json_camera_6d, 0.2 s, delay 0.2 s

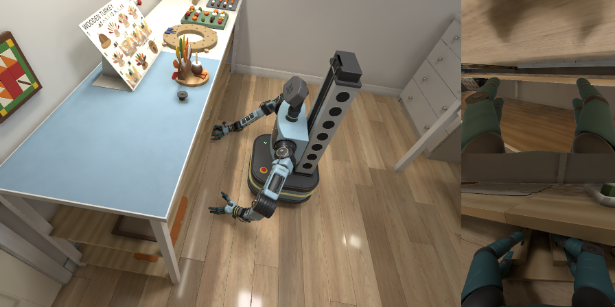R -147 -164 2023, -96 27 -2, -22 -75 62, 43, tips 19 -30 131, 19 30 131, -19 49 131, -19 -45 132. L -83 307 1551, -82 -23 52, -54 61 -58, 112, tips 19 66 131, 19 -66 131, -19 -66 131, -19 66 131. Base. Camera 1468, 8 -65 -75
{"right": {"position": [-0.147, -0.164, 2.023], "rotation": [-0.152, -0.606, -0.781, -0.220, -0.749, 0.624], "gripper": 0.043, "thumb": [0.019, -0.030, 0.131], "index": [0.019, 0.030, 0.131], "middle": [-0.019, 0.049, 0.131], "ring": [-0.019, -0.045, 0.132]}, "left": {"position": [-0.083, 0.307, 1.551], "rotation": [0.182, 0.760, 0.624, -0.543, 0.607, -0.580], "gripper": 0.112, "thumb": [0.019, 0.066, 0.131], "index": [0.019, -0.066, 0.131], "middle": [-0.019, -0.066, 0.131], "ring": [-0.019, 0.066, 0.131]}, "base": [0.000, 0.000, 0.000]}

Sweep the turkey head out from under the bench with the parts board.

{"right": {"position": [-0.147, -0.159, 2.019], "rotation": [-0.152, -0.603, -0.783, -0.237, -0.747, 0.621], "gripper": 0.044, "thumb": [0.019, -0.030, 0.131], "index": [0.019, 0.031, 0.131], "middle": [-0.019, -0.009, 0.115], "ring": [-0.019, 0.009, 0.115]}, "left": {"position": [-0.083, 0.307, 1.551], "rotation": [0.182, 0.760, 0.624, -0.543, 0.607, -0.580], "gripper": 0.112, "thumb": [0.019, 0.066, 0.131], "index": [0.019, -0.066, 0.131], "middle": [-0.019, -0.066, 0.131], "ring": [-0.019, 0.066, 0.131]}, "base": [0.000, 0.000, 0.000]}
